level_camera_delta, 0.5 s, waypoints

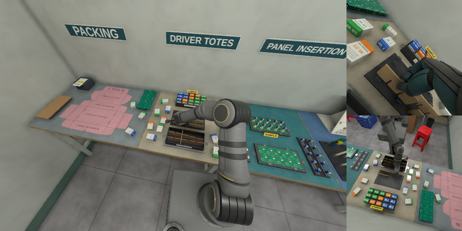R 41 698 515, 2 100 7, 13 -8 99, 0, tips 13 34 104, 17 44 105, 2 44 105. Base. Camera 752, 0 78 62, 100 0 0

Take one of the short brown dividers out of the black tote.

R500519500501499500500t503525487i499483491m502492496 B500500500
